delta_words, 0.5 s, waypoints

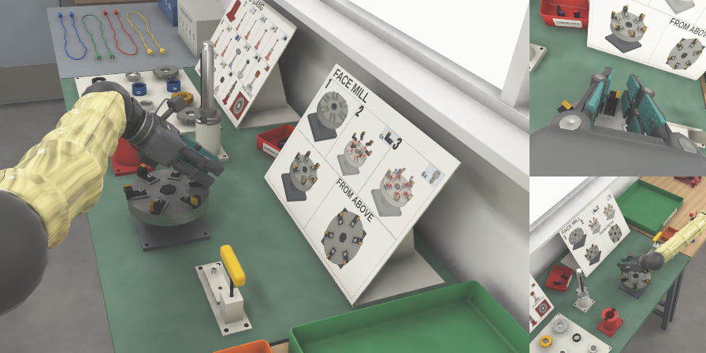R -82 578 922, 70 66 27, 35 0 -94, 26. Camera 700, 3 54 84, 100 -5 0

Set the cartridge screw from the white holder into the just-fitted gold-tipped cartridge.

R right 2 up 40 near 44 tipnear 5 cw 1 tipleft 12 close 4
